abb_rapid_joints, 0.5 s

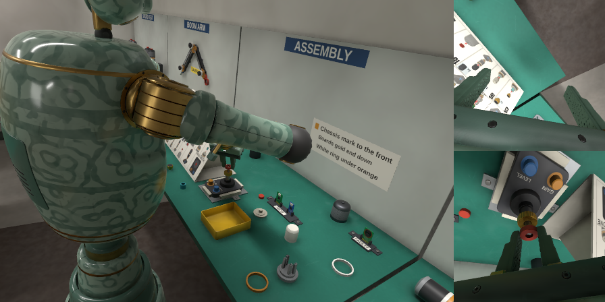R joints 76 29 -96 112 71 -84 89, 452 -53 111, 37 17 -91, -43 90 0, 25. L joints 72 77 -74 112 114 -103 92, 401 400 180, 0 1 -100, -42 91 1, 110. Torso joints 370. Base. Camera -241 -685 623, 66 61 -44, 71 -70 8
T_ROB_R: MoveAbsJ [75.9,29.4,-95.9,111.9,70.8,-84.4,89.1], vmax, fine, tool0;
T_ROB_R: g_MoveTo 24.5;
T_ROB_L: MoveAbsJ [71.5,76.6,-73.9,111.9,114.2,-103.2,91.6], vmax, fine, tool0;
T_ROB_L: g_MoveTo 110.0;
Set_torso [369.6];
Set_base [0.0,0.0,0.0];

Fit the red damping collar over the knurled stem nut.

T_ROB_R: MoveAbsJ [74.4,29.2,-96.3,110.8,68.8,-83.1,88.4], vmax, fine, tool0;
T_ROB_R: g_MoveTo 20.9;
Set_base [0.0,-0.1,0.0];
